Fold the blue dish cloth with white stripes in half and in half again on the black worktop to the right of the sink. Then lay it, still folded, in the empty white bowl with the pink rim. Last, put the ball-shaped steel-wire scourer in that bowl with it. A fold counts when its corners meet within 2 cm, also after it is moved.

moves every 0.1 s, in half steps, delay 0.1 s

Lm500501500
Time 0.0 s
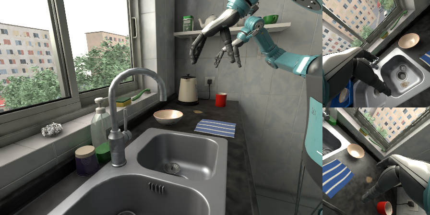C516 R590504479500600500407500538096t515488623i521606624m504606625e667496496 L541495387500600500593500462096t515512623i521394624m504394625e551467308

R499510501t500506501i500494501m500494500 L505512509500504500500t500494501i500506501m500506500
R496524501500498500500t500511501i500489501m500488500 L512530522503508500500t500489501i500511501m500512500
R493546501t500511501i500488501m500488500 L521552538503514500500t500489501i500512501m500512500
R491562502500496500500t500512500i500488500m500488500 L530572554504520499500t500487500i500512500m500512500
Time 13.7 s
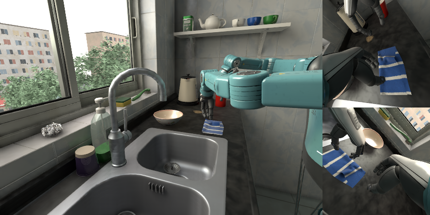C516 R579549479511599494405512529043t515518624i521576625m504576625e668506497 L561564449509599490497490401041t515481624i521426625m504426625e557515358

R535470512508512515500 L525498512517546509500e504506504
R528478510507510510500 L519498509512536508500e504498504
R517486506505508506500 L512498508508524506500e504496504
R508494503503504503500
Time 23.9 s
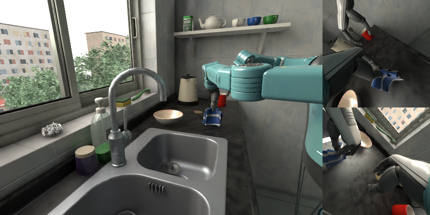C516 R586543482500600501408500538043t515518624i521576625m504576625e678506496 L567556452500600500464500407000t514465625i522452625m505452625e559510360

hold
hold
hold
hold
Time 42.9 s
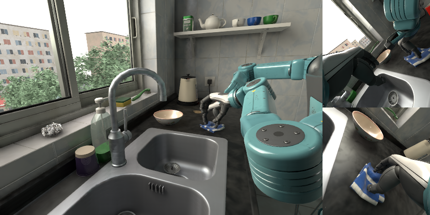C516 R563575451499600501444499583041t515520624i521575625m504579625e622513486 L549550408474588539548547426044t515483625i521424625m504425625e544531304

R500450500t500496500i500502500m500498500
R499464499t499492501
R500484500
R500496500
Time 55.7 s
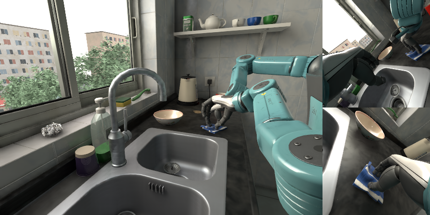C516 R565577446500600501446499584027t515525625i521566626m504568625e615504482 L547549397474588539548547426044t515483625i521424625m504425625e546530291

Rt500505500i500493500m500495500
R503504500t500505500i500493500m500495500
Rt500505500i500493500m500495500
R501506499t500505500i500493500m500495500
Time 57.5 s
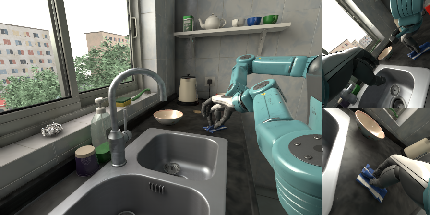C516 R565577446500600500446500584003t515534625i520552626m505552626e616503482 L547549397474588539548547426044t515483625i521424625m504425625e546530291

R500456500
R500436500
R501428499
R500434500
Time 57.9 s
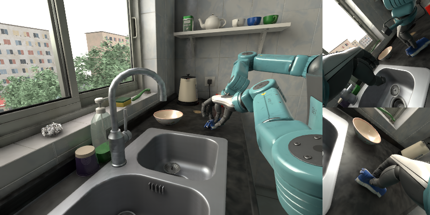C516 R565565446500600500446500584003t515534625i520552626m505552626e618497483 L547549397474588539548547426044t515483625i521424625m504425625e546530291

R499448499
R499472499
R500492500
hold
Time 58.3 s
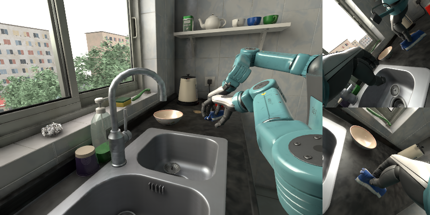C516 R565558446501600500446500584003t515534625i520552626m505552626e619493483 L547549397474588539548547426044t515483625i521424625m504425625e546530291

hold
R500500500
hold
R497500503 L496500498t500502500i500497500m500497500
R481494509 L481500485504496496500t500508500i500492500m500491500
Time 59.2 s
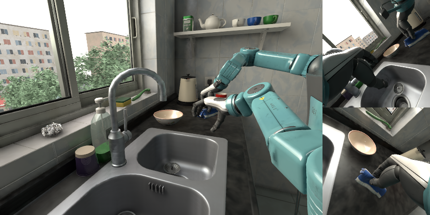C516 R552555451501600500446501584003t515534625i520552626m505552626e616493481 L534549387476586545560550437079t515500625i521406626m504406626e552529277

R405476541500498503500 L393496419525474483500e542478421
R403482542 L393496419525474483500e538482435
R402490544 L393498419525474483500e533486451
R402500544 L391498418525472483500e527484462
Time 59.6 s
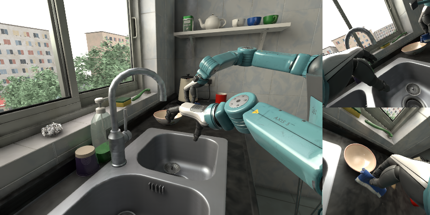C516 R531551461501600499445501584003t515534625i520552626m505552626e609493475 L511548370478579556577550460087t515504625i521402626m504402626e560525263

R403504542501498501500 L392496420525472483500
R407510541 L396496424523474484500
R412516537 L398498430523474484500
R432534527 L393494454528470483500
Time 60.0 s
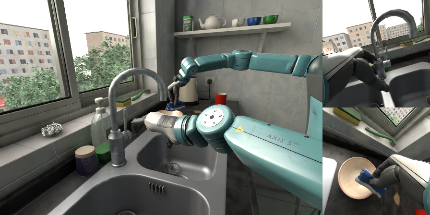C516 R511552469501600499444501583003t515534625i520552626m505552626e597499462 L488547354475571565588544485087t515504625i521402625m504402626e562523259

R458552516 L388488483532464479500
R480564508 L385486510537462475500
R494566500 L386484526538460473500e446526590
R502558493 L391484529534462475500e449516598
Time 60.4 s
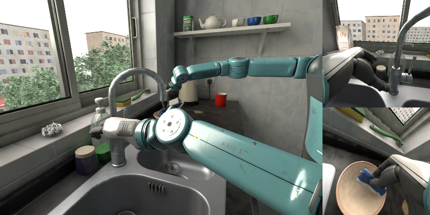C516 R506565471501600500444501583003t515534625i520552626m505552626e593507454 L463544354468558575594527519087t515504625i521402625m504402626e554528273

R506548492500500503500 L401484528531464477500e454508601
R509540489 L424488523525472483500e466504585
R510536488 L448492520516480488500e477500564
R506522489 L473496511509488495500e487498536
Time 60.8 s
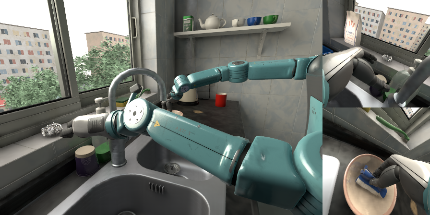C516 R507574469499600500444500583003t515534625i520552626m505552626e594511456 L446541359460549578591508541087t515504625i521402625m504402626e546529290

R502508496 Le497500514
L500500503500498500500
hold
hold
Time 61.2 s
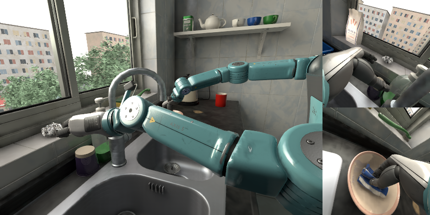C516 R508575468499600500444500583003t515534625i520552626m505552626e594511455 L444540360459548577590507544087t515504625i521402625m504402626e546528292

R500500500
Rt502518494i500490496m500495497
Rt501508497i501500499m499503499
Rt500493499i502517501m499516500
Rt500483499i501522500m500521500
Rt500480500i501522499m500518499
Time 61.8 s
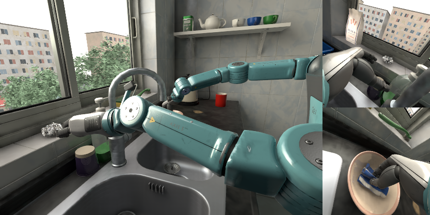C516 R508575468499600500444500583012t515534624i521560626m504561625e594511455 L444540360459548577590507544087t515504625i521402625m504402626e546528292

Rt500487500i500513499m500512500
Rt500495500i500505499m500505500
hold
Ri500499500
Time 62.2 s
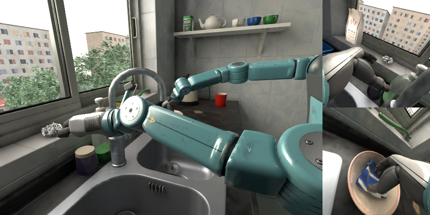C516 R508575468499600500444500583044t515517624i521576625m504576625e594511455 L444540360459548577590507544087t515504625i521402625m504402626e546528292

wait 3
R500480500
R500460500
R500446500
R501444501
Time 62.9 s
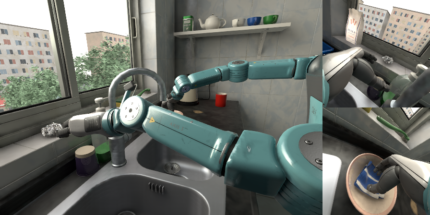C516 R508569469499600500444500583044t515517624i521576625m504576625e594507457 L444540360459548577590507544087t515504625i521402625m504402626e546528292

R503444506 L500500500
R508446515500498500500
R518454538501494499500
R531462561503490500500
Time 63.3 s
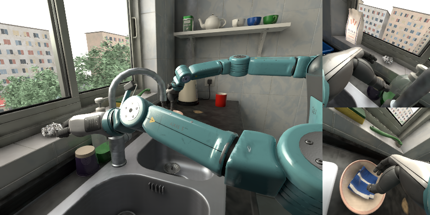C516 R509557471499600500443500582044t515517624i521576625m504576625e597501462 L444540360459548577590507544087t515504625i521402625m504402626e546528292

R542470578501488501500
R547476587501488501500
R545480588503488500500
R543482583503488500500
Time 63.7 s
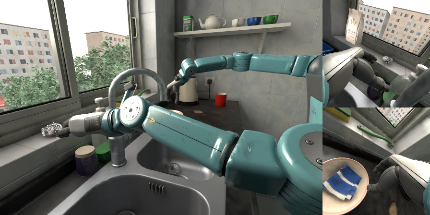C516 R518551488499600502436498577044t515517624i521576625m504576625e609498476 L444540360459548577590507544087t515504625i521402625m504402626e546528292

R535484565501492501500
R525490545501494501500
R512496522
hold
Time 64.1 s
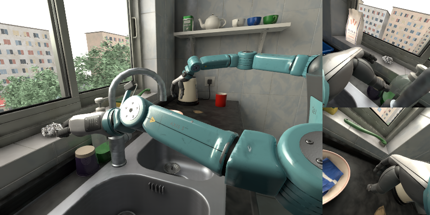C516 R524548501498600503432496573044t515517624i521576625m504576625e616497482 L444540360459548577590507544087t515504625i521402625m504402626e546528292

hold
hold
R500498500 L500498500
Re500500503 Le497504497
hold
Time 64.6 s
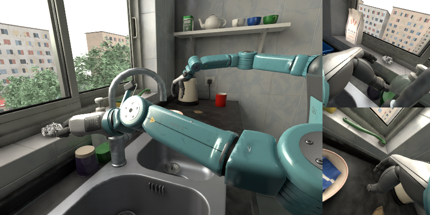C516 R525548501498600503432496573044t515517624i521576625m504576625e616497482 L444540360459548577590507544087t515504625i521402625m504402626e546529292

Re500508506 L500500500e495512494
R500496500e501512507 Le493514493
Re501516510 L500498500e492518491
Re501514510 Le489518491
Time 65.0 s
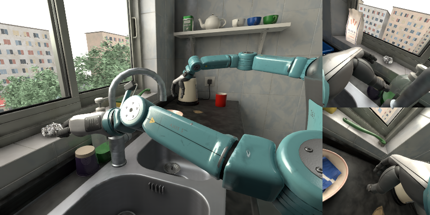C516 R525548501498600503432496573044t515517624i521576625m504576625e616500483 L445540360459548577590507544087t515504625i521402625m504402626e544532291

Re501518510 Le489522491
Re499520511 Le489524491
Re499522511 L500498500e486526491
R500498500e499524511 Le486528491
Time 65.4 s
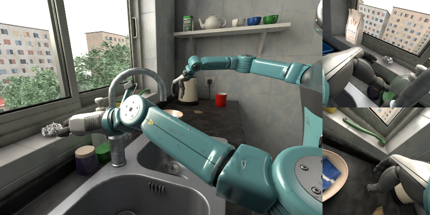C516 R525548501498600503432496573044t515517624i521576625m504576625e616504486 L444540360459548577590507544087t515504625i521402625m504402626e542537289

Re498524510 L500498500e485528492
Re497524511 Le485528492
Re497528511 Le483530494
Re495528510 Le483532496
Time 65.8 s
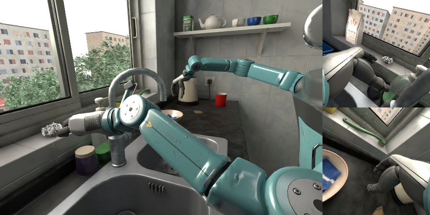C516 R525548501498600503432496573044t515517624i521576625m504576625e615510488 L445540360459548577590507544087t515504625i521402625m504402626e538543287

Re495528510 Le483530496
Re494528508 Le483528496
Re494528508 Le483530499
Re494526508 Le483528499
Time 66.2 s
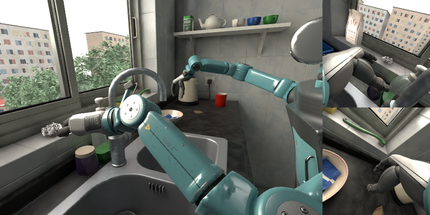C516 R525548501498600503432496573044t515517624i521576625m504576625e614516490 L445540360459548577590507544087t515504625i521402625m504402626e534550287

Re493528507 L500500500e483528499
Re493526507 Le484526501
R500502500e491524505 Le486524502
Re493520504 L500500500e486522502
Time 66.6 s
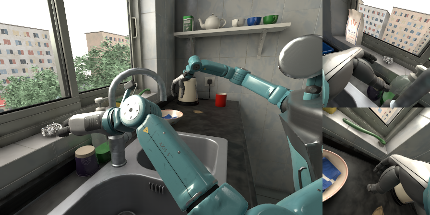C516 R524548501498600503432496573044t515517624i521576625m504576625e613521491 L444540360459548577590507544087t515504625i521402625m504402626e531555287

Re493518504 Le487520501
Re494516503 Le490516501
R500502500e494514503 L500500500e491512502
Re496510501 L500502500e494510503
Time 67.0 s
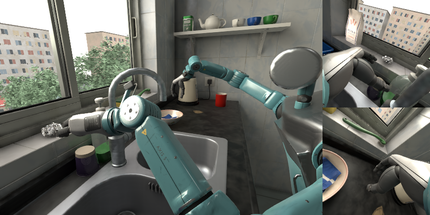C516 R525548501498600503432496573044t515517624i521576625m504576625e611525492 L445540360459548577590507544087t515504625i521402625m504402626e528559288

Le496508501
hold
hold
hold
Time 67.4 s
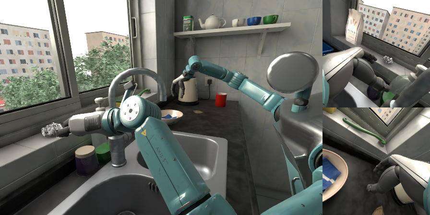C516 R525548501498600503432496573044t515517624i521576625m504576625e611526492 L444540360459548577590507544087t515504625i521402625m504402626e528560288

R500510503493496504500 L487504501501496499500
R502518509485492511500 L474504504503492497500
R505526517477486516500 L463504507503486497500
R506532519471482518500 L453502508504482496500
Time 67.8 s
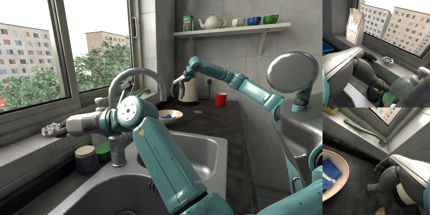C516 R525550502493600496429498570044t515517624i521576625m504576625e615530496 L441540360456548576588505547087t515504625i521402625m504402626e526559292

R506536522466478522500 L441502510509476498500
R505538523463478525500 L439502513513472502500
R506536522466480525500 L443500511513474505500
R506534519469482523500 L451500509513476505500
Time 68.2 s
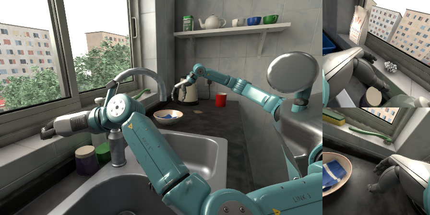C516 R525558505479593469419501558044t515517624i521576625m504576625e625540502 L428540362444543571578501562087t515504625i521402625m504402626e523558304

R504526516477486516500 L464500508510482505500
R502518511485490511500 L476500506507488502500
R501508504491496505500 L487500501
hold
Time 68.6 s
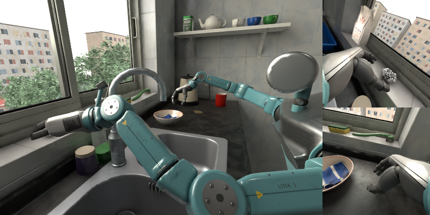C516 R526562507473584454413500550044t515517624i521576625m504576625e628545503 L421540364435537566571498571087t515504625i521402625m504402626e522557311

R500500500500500500500
L500502500
hold
hold
R494492481506506495500
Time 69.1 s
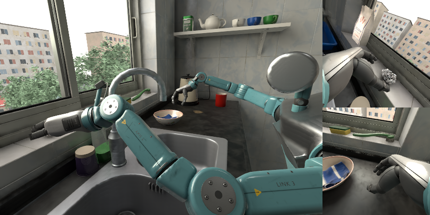C516 R526562507473584453413500550044t515517624i521576625m504576625e628546503 L421540364435537566571498571087t515504625i521402625m504402626e522557311

R489482458513514488500t500505500i500498500m500499500
R482472433521520481500t500502500m500498500
R476468417525526474500t500503500i500499500m500499500
R463474406528528474500t501508499i500495500m500497500e423436460
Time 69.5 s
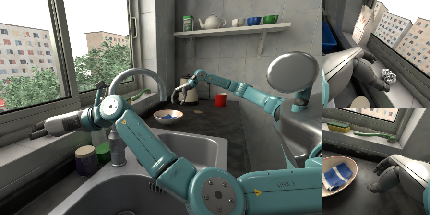C516 R523558497477591465420503560040t515520624i521574625m504575625e621538500 L421540364435537566571498571087t515504625i521402625m504402626e522557311

R452484403528528474500t500501500i500501500m500499500e406434442
R442502407525526477500t500506499i500496499m500497499
R435514411522522480500t499497500i500501500m500499500
R436520418518520484500
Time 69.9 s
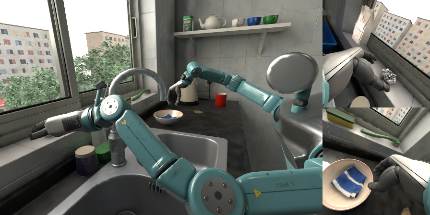C516 R513557478490599488434503575033t515524624i521572625m504572625e599527485 L421540364435537566571498571087t515504625i521402625m504402626e521557311

R441522426516516485500t500497501i500501501
R454518444512512489500
R471514462507508493500
R487506482
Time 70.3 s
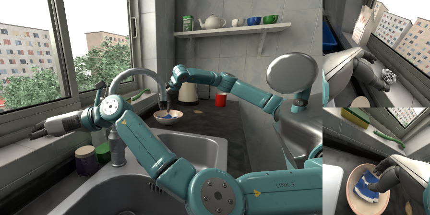C516 R502560465499600499443501582036t515521624i521573625m504572625e584526469 L421540364435537566571498571087t515504625i521402625m504402626e521557311

R496502496503500500500
hold
R500500500500500500500
hold
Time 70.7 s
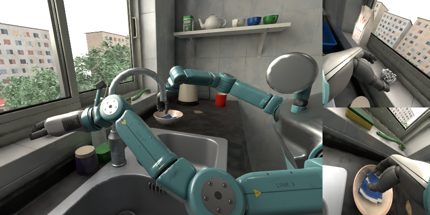C516 R501561463500600500444500583036t515522625i521572625m504572625e583526468 L421540363435537566571498571087t515504625i521402625m504402626e521557311

hold
R496516496500492500500t500504500i500497500m500497500
R493532493500486500500t500506500i500495500m500495500
R492538494500486500500i500495500
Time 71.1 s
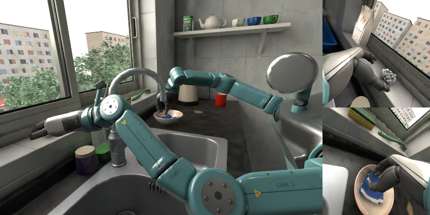C516 R500564463500600500440500580031t515524625i521570626m504570625e583527469 L421540364435537566571498571087t515504625i521402625m504402626e521557311

R495536494500488500500t500501500i500498500m500498500
R500530500500492500500t500505499i500497499m500499500
R506524503t500501500i500498500m500498500
R508518503t500504499i500497500m500499500
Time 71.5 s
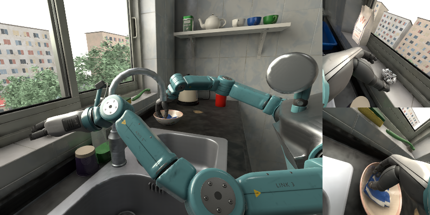C516 R500571462500600500435500576023t515529624i521566625m504567625e584530472 L421540364435537566571498571087t515504625i521402625m504402626e521557311

R508512506t501509498i500494499m500497499
R505506506t500501500i500499500m500499500
R501502501t500497501i500501500
hold
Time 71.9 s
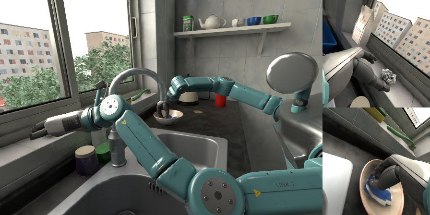C516 R501572463500600500435500576018t516531624i521564625m504565625e585531473 L421540364435537566571498571087t515504625i521402625m504402626e521557311

hold
R500502500
R500504500
R500504500
hold
